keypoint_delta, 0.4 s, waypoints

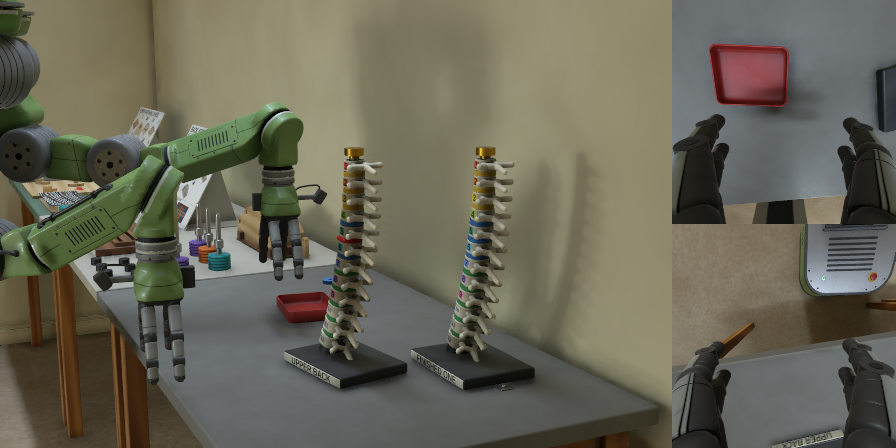R -262 452 1354, 0 100 0, -26 0 97, 126, tips 18 -74 147, 18 74 147, -18 74 147, -18 -74 147. L -109 402 1740, 0 100 0, 26 0 -97, 126, tips 18 74 147, 18 -74 147, -18 -74 147, -18 74 147. Base. Camera 520, 0 19 98, 100 1 0

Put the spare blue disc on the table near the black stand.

R500501500 L501501504503500502501502492t500494500i500506500m500506500r500494500 B500500500
